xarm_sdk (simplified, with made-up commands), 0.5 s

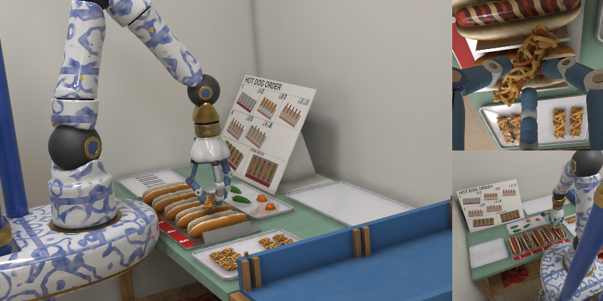R 359 -33 85, 0 -1 -100, 78 -62 0, 32, tips 0 -26 147, 19 13 146, -18 13 146. Base. Camera -300 -1544 609, 41 88 -24, 89 -44 -9
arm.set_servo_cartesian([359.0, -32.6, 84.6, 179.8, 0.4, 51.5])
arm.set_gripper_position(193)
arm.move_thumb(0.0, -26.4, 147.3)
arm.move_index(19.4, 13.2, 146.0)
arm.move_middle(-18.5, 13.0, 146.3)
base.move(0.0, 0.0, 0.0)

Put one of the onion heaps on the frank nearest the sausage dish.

arm.set_servo_cartesian([356.2, 86.2, 88.3, 179.9, 0.4, 26.5])
arm.set_gripper_position(105)
arm.move_thumb(0.0, -19.4, 145.2)
arm.move_index(15.9, 9.5, 144.5)
arm.move_middle(-13.7, 7.9, 144.1)
base.move(0.0, 0.1, 0.0)
